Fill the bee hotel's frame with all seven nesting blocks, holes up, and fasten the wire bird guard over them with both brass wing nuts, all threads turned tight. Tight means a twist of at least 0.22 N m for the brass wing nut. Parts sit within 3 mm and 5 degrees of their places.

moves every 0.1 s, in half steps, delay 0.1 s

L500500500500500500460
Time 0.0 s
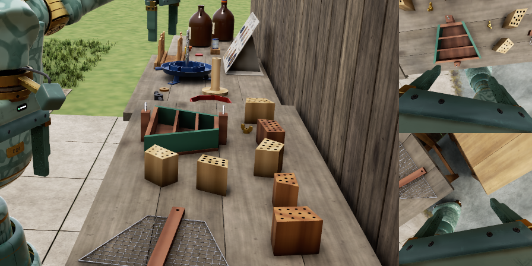C520 R442578408500600500465500406110e371536409 L479555587500600501466501406110e455521652

R502508511500496500500 L507510485500500500460
R507524530500488500500 L519524461500502500460
R513538543500482500500 L532544432500504500482
R515546551500480500500 L544560410498506500500
R515546551500480498500 L550568399498506500500
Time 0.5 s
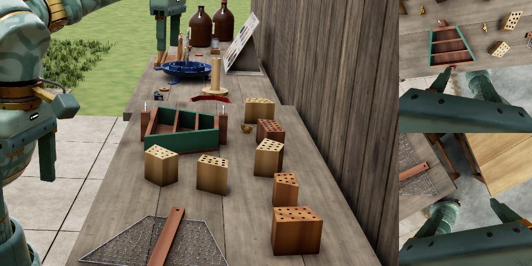C520 R444584414499600500474500403110e373538409 L484562577499600501464501407062e461522646

R514544549500480498500 L551568393498506498500
R509534540500484500500 L551570393498506498500
R505524527500488500500 L551572393
R503512517 L551572391496504497500
R501504506 L551570391496506497500
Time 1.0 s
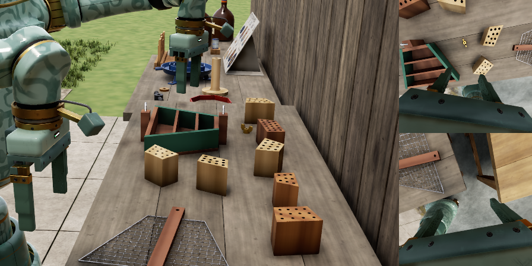C520 R447593425500600500489500401110e376542410 L498581549499600501460501408062e475529620

L548564401498506498500
L541556414498506498500
L532542434
L521528459
L512514478
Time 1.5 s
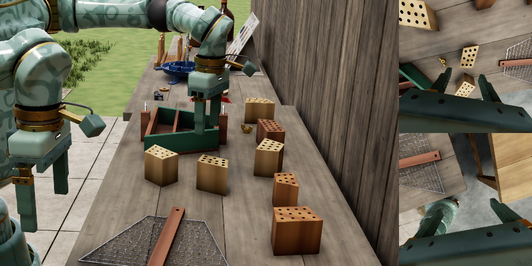C520 R447594425500600500489500401110e377542410 L508595527499600501456500410062e479540594

hold
hold
hold
hold
hold
hold
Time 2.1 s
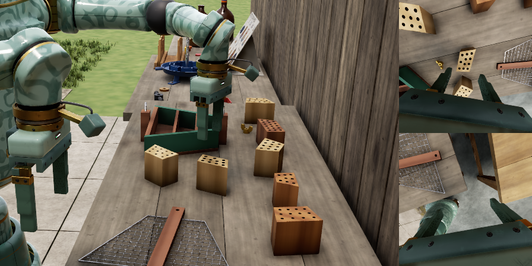C520 R447593425500600500489500401110e377542410 L509597525500600500456500410062e479542591

L498496502
hold
hold
L500504500
L508530499500502500500
L514556498
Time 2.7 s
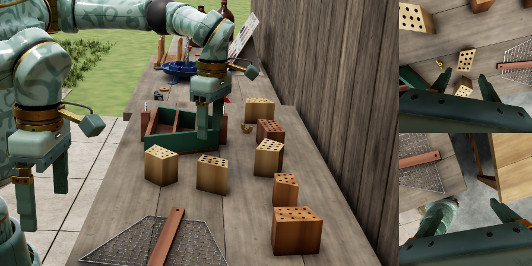C520 R447593425500600500489500401110e377542410 L509597525500600500456500410062e479542591

L514568498
L509562497
L502550498
L500536500
L500518502
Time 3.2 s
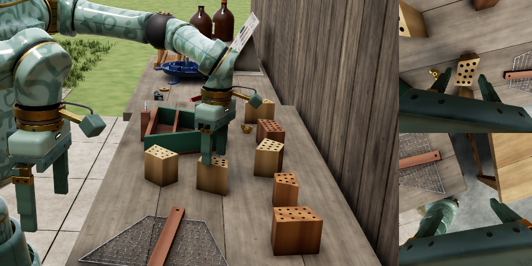C520 R447593425500600500489500401110e377542410 L512612524500600500455500411062e478551588

L500504500
hold
L500500500500500500460
L500498502500500500460
L498498502500500500460
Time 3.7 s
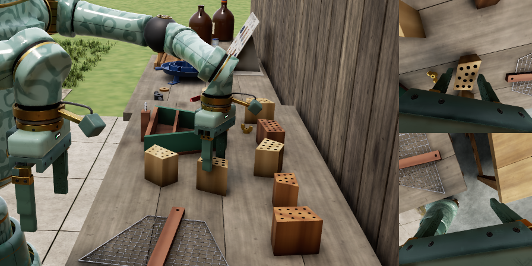C520 R447593425500600500489500401110e377542410 L512615524500600500455500411042e478552588

L498498500500500500490
L500498500500500500490
L500498500500500500490
hold
hold
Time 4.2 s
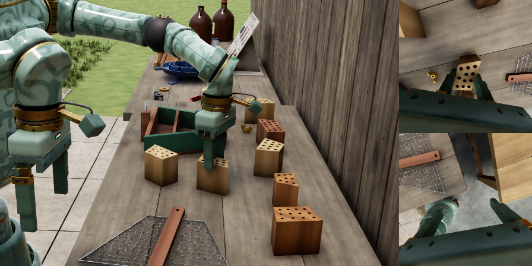C520 R447593425500600500489500401110e377542410 L512615524500600500455500411042e478552588

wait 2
R519500509500482500464 L498466502
R543504520500462500500 L498428502
R566506530500442500500 L500400502
R577508534500432500500 L496390499500502500500
R574508531500436500500 L484392489500518500500
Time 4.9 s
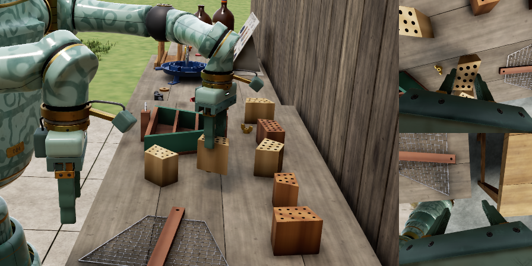C520 R458595429500600500520500402074e385544412 L512599524500600500455500411042e479545589

R558506526500448498500 L464406475500538500500
R539502519498464498500 L435444456500566500500
R524502512498478498500 L411480442500592500500
R511500506500490498500 L398502434500606500500
R504498501 L398504432500608498500
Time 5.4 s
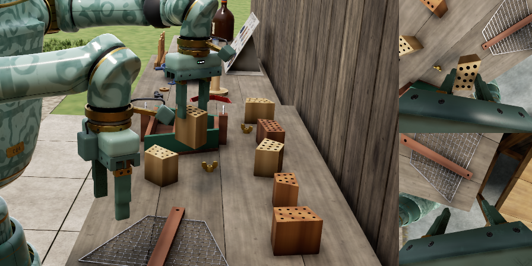C520 R470596435500600500554500416074e399547419 L497584514500600500414500449042e478537585

L396504431500608498500e484532440
L398504434500606500500e479536433
L409504442500594500500
L425504451498578500500
L447502466498556500500
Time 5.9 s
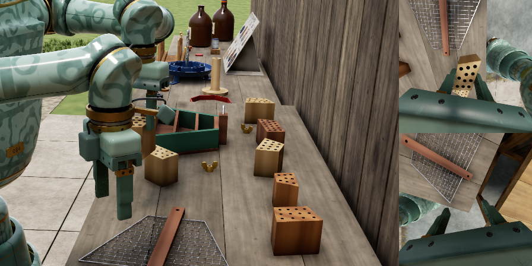C520 R470596434500600500554500416074e400547419 L471585497500600500408500540042e473544569

L467500480500534500500
L485500491500516500500
hold
hold
hold
hold
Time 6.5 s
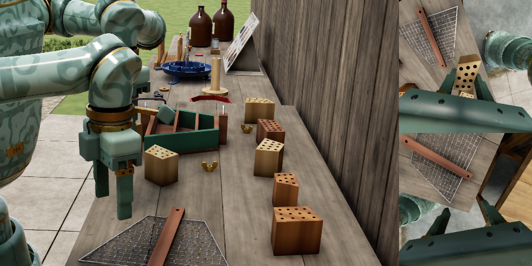C520 R470596434500600500554500416074e400547419 L466586493500600500420500559042e470546564

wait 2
R498498502
hold
R498498500
hold
B500500501
B502503510
B506509525
B511516543
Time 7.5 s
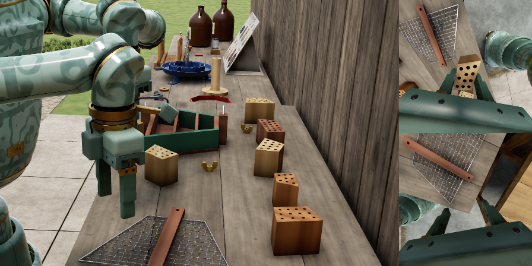C520 R472596437500600501556500417074e401547420 L467585495500600500418500558042e471546565

B514521556
B515524564
B514524565
B513522560
B512519550
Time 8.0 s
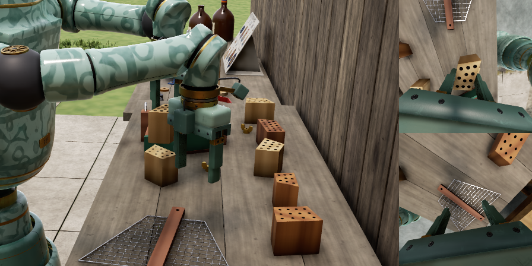C520 R505596473500600500572500431074e436547439 L487586528500600500408500539042e475546595

L496498497 B509513535
B504506517
B503503509
B506504515
B510508529
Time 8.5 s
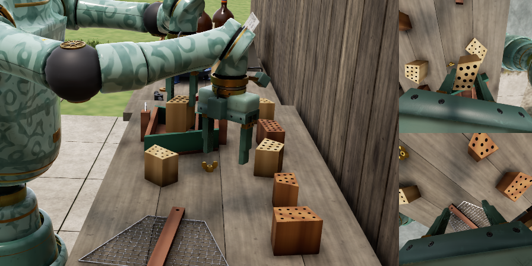C520 R516596490500600501579500438074e454547453 L493585543500600500405500530042e475546612

B514512542
B518515551
B519515555
B519515556
B518515553
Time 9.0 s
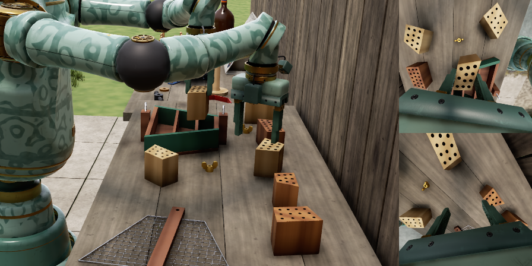C520 R536596522500600500588500453074e478547472 L504586571500600500401500513042e474546633

B516513546
B512510535
B508506522
hold
hold
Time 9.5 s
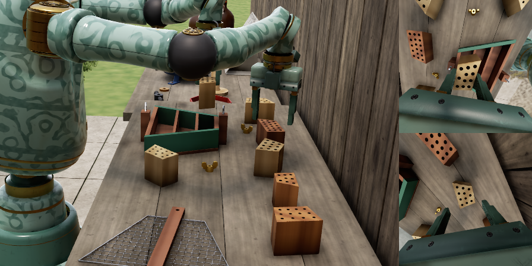C520 R546596550500600500594500465074e498547495 L508586594500600499400500500042e470546653

hold
hold
hold
R501530504
R501562506
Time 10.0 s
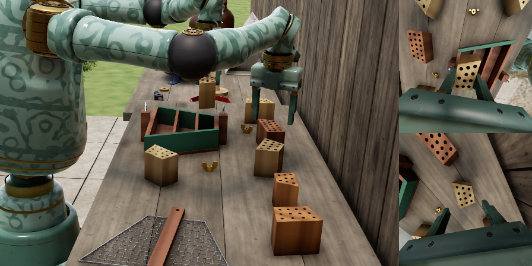C520 R546596549500600500593500464074e498547495 L508586593500600500400500500042e470546653

R501574506
R501566504
R498552502
R498538500
R498520500
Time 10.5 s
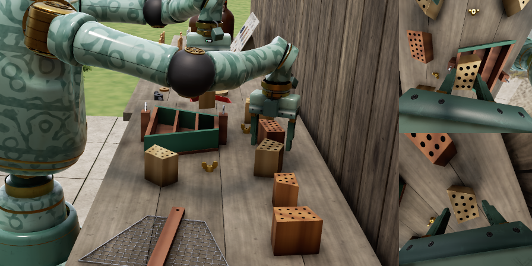C520 R547613550500600500593500465074e498556497 L508586593500600500400500500042e470546653

hold
hold
R500498500498500500460
R500498500498500500460
R498498500500500500460
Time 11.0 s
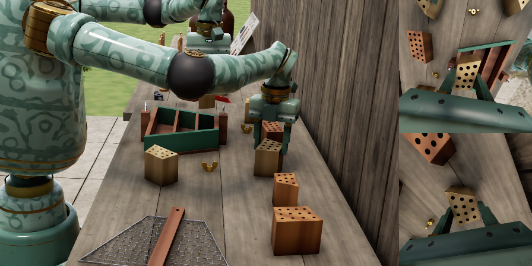C520 R547615550500600500593500464054e498557497 L508586593500600500400500500042e470546653

R498498500500500500490
R498498500500500500490
R498498502500500500490
hold
R500498500
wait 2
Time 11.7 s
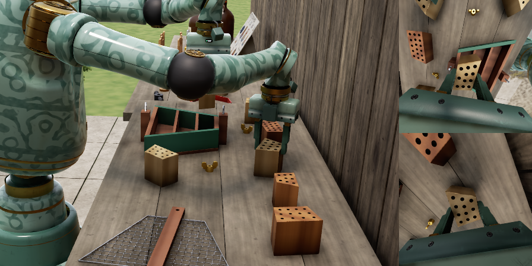C520 R547615550500600500593500464054e498557497 L508586593500600500400500500042e470546653

hold
R498466500 L509496532500490500500
R498432500 L523494567500480500500
R498404502 L535492601500470500500
R495392503 L544492621500464500500
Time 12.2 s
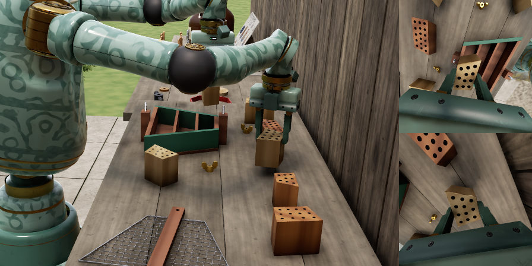C520 R547606550500600500593500464054e498554496 L512585602500600500400500490042e469546658

R488390510500498500500 L548492632500462500500
R476400524500496500500 L546492632500462500500e481500553
R448434554500492500500 L542492619502464500500
R421468580500488500500 L536494600502470500500
R407490591500486500500 L525494569502478498500
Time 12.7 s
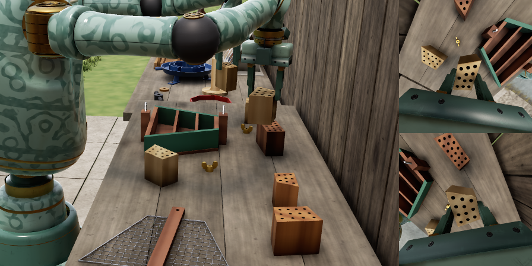C520 R539583558501600500595499468054e499540498 L524583635499600500409499458042e464545673

R402496597500486502500 L515496543500488498500
R400500598500486502500 L507496519500494498500
R401498601502486502500
R402498599502486500500
R400498598502486500500
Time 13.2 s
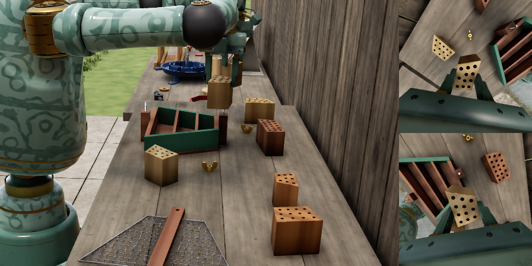C520 R514583584500600500598500481054e503535511 L527583644500600500414500450042e463544675

R400500598500484500500e504494596
R402500599500484502500
R404500595502486502500
R412502586502488500500
R432520567502490500500
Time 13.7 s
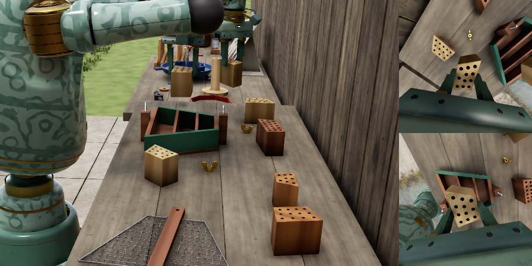C520 R489583609500600499600500494054e503532536 L527583644500600500413500450042e463544675

R451538550502492500500
R473542528
R488532510
R496518501502500500500
hold
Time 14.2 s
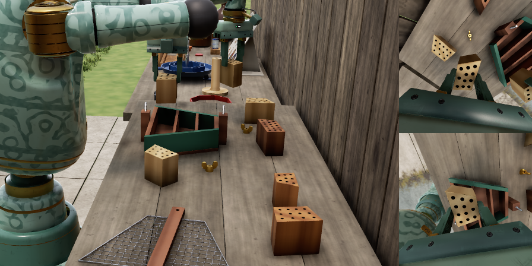C520 R480591618500600500600500499054e500537549 L527583643500600500413500450042e463544675

hold
hold
hold
R500512498500498500500e502520498
R498526498
R498532498
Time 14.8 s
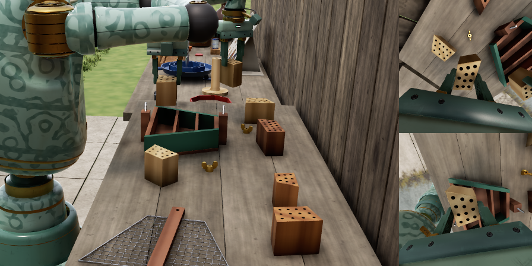C520 R480594618500600501600500499054e501539549 L527583643500600500413500450042e463544675

R498530500
R498528500
R498530500502500500500
R500538500
R498544500
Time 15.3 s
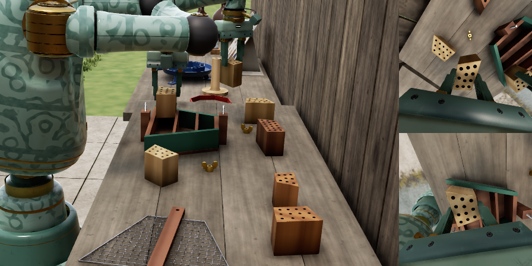C520 R479602618500600501600500499054e501546549 L527583643500600500413500450042e463544675

R498540500
R500532500
R500524498
R498518500
R498510500
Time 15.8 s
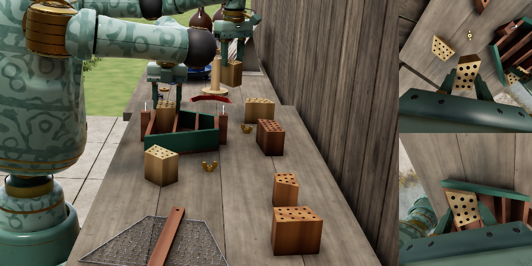C520 R480612618500600501600500499054e500553548 L527583643500600500413500450042e463544675

hold
hold
R498500500500500500510
R498500500500500500505
hold
hold
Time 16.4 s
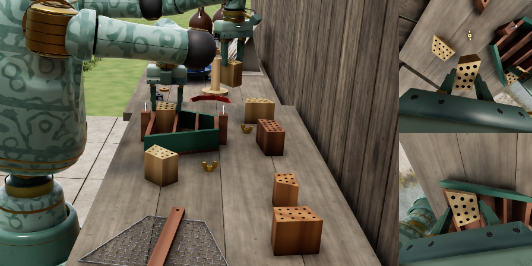C520 R479613618500600501600500499059e500554548 L527583643500600500413500450042e463544675

hold
hold
R500466498
R501432496498500500500e504454501
R507412481498504500500
R515414460498510500500
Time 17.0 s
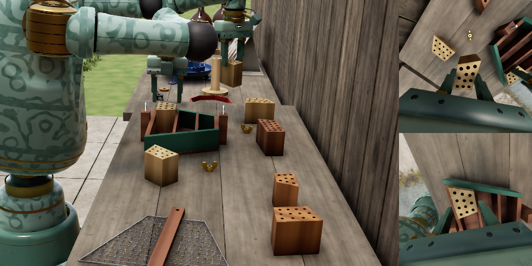C520 R480604618500600501600500499059e501549548 L527583643500600500413500450042e463544675

R531444424498520500500
R545476394500528500515 L497498493500502500500
R550496375500534500500e513496368 L488500465500510500500
R553502367498536500500e500502360 L475502433500520500500
R553504367498536502500e486502358 L462504400500530500500
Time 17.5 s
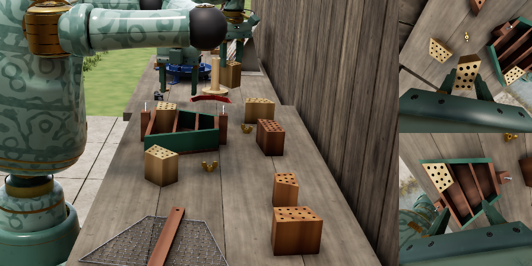C520 R490594593500600501597500477074e504538526 L525583639500600500411500454042e463544675

R553502367498534502500e473502361 L454502376500536500500
R551504367498534502500 L450506366500538502500
R553504367498534500500 L452506368500538502500
R553504367498536500500 L454504380500536500500
R553504367498536500500 L461502398500530500500
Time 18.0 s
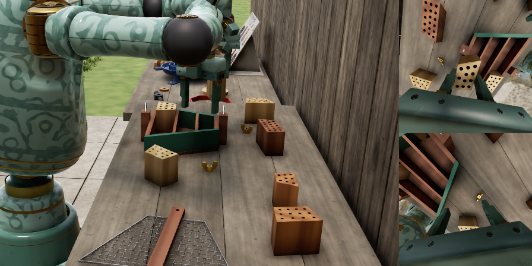C520 R504595559500600501585500448074e496540490 L513585606500600500401500486042e468545663

R553504367498536500500 L472502428500522500500
R553504367498534500500 L483502456498514500500e505510470
R553502369498534500500 L493500481498506500500e500510486
R553502369500536500500
R553504367500536500500
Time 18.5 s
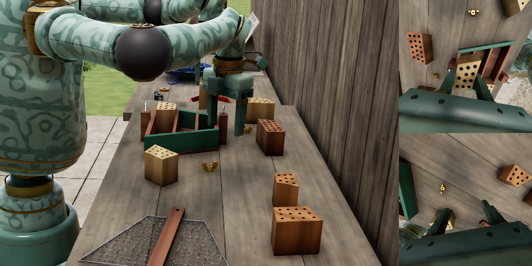C520 R519595525500600501565500424074e478541467 L508586592500600500400500500042e470546652

R554504365498534500500
R555504368498534500500
R555504368498536500500
R553502367498536500500 L498498500
R551502369498534500500
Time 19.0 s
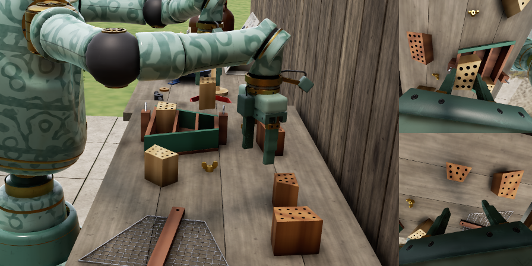C520 R533596490499600501537501407074e468542459 L508586592500600500400500500042e470546652

R546502384498530498500
R539502403496526497500
R526502429496518499500
R516502456498512500500
R508502479
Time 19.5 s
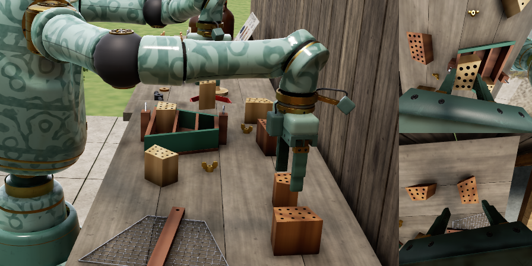C520 R543596465499600501515501401074e471543461 L508586592500600500400500500042e470546652

R501500492
hold
hold
hold
R508528501
R518558501
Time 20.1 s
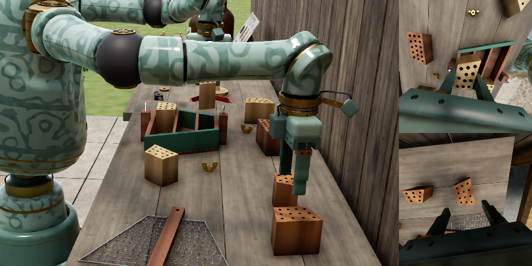C520 R544597463500600500514500401074e472543461 L508586592500600500400500500042e470546652

R518570501500498500500
R510562500
R502548500
R500536500
R500520500
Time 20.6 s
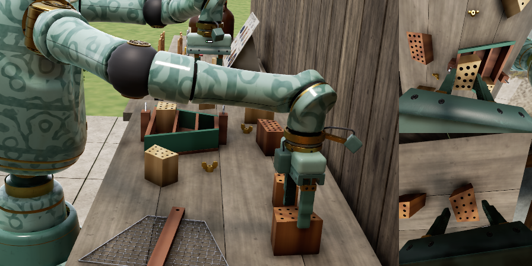C520 R547613463500600500515500401074e476548465 L508586592500600500400500500042e470546652

hold
hold
R498496500500500500460
R498498500500500500460
R498498500500500500460
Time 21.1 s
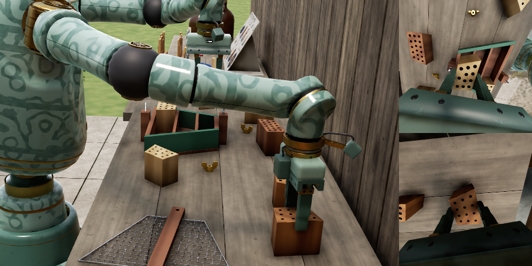C520 R547615463500600500515500401054e476549465 L508586592500600500400500500042e470546652

R498498502500500500490
R500498502500500500490
R500498500500500500490
hold
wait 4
R498468500 L510496522500512500500
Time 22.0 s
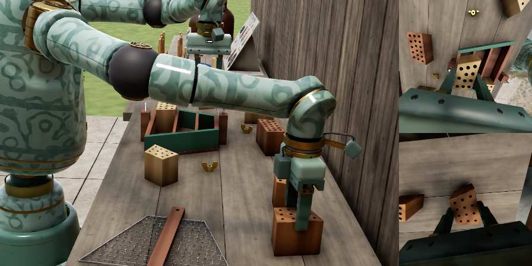C520 R547615463500600500515500401054e476549465 L508586592500600500400500500042e470546652

R498432500 L524494547500524500500
R498404502e495466493 L536490571500536500500
R497392506e498462498 L543488582500544498500
R491390515500496500500 L542490576500542498500
R483400529500490500500 L534492563500534498500
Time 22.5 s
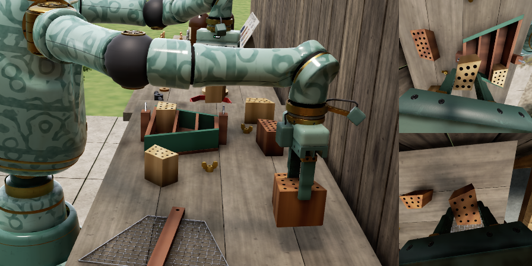C520 R547597464500600500515500401054e475543464 L516584605500600500403500525042e469549658

R467436563500480500500 L523494543502524498500
R451470597500472500500 L513496529502514498500
R441492616500466502500 L506498513500506500500
R438496623502464502500
R438498625502462502500
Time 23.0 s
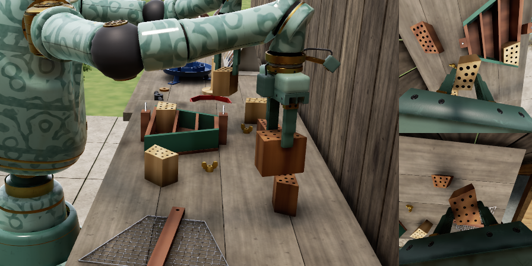C520 R538583482501600499534499406054e470539460 L521583616500600500410500544042e468550660

R436500625502462502500 L498498500500500498500
R435500627502462502500
R435500627502464502500
R435500627502464500500e541486533
R436500625502462500500
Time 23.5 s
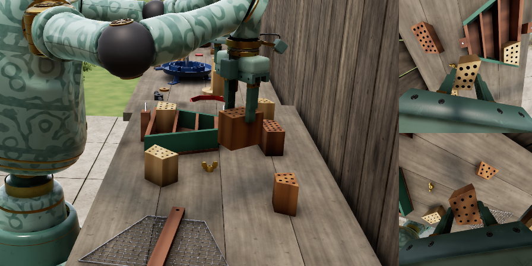C520 R522583515500600500563499422054e473539463 L521583616500600500410500544042e468550661

R436498625500462502500
R436500625500462502500
R435500627502462500500
R435500627502462500500
R436500625502464502500
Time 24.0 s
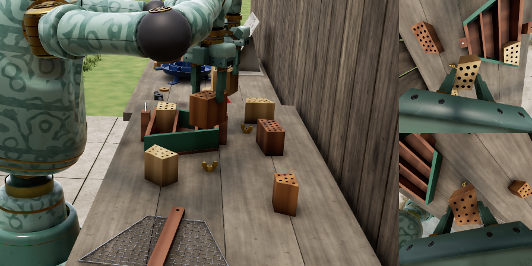C520 R506583548501600499585499448054e488535478 L522583616500600500410500544042e468550661

R436500625500464502500
R435500627502462500500
R436500625502462500500
R437500617502464500500e524500630
R443502608502468500500e514510620
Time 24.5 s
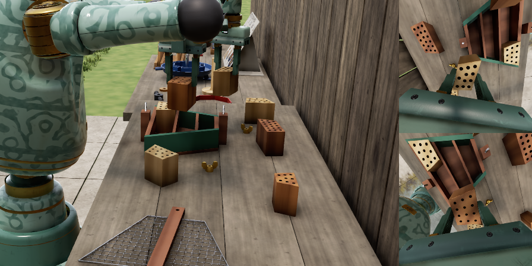C520 R490583580500600499598499479054e502531510 L522583616500600500410500544042e468550661

R454522587502474502500
R465540563502482502500
R480544533502490500500
R492534513
R495518503
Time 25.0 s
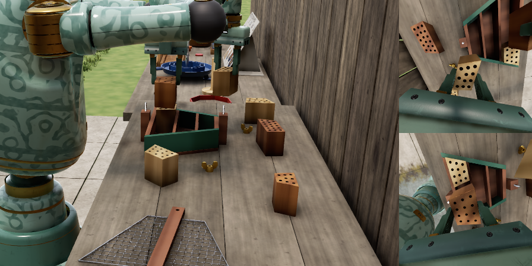C520 R480589600500600500600500499054e504536532 L521583616500600500410500544042e468550661

hold
hold
R498500500
hold
hold
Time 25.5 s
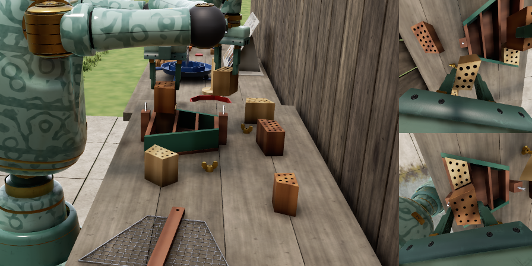C520 R479592600500600500600500500054e504539532 L521583616500600500410500544042e468550661

hold
R498512500
R498526500
R498532500
R498530500
R498528500
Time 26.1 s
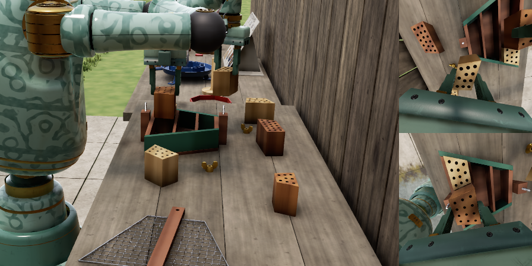C520 R479597600500600500600500500054e504542532 L522583616500600500410500544042e468550661

R498530500
R498536498
R498544498e496542499
R500540500500500500500
R500532500
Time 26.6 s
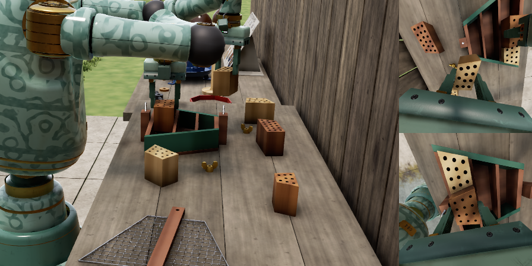C520 R479606600500600500600500500054e504550532 L521583616500600500410500544042e468550661

R498524500
R498518500
R498508500
hold
hold
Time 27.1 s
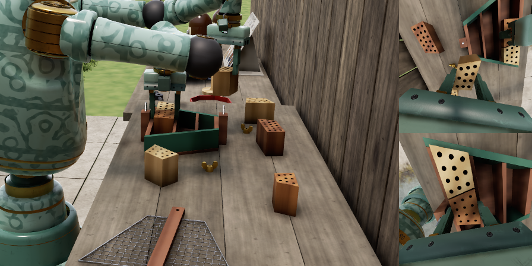C520 R479613600500600500600500500054e503555532 L521583616500600500410500544042e468550661

R498502500500500500510
R498502500500500500505
hold
hold
hold
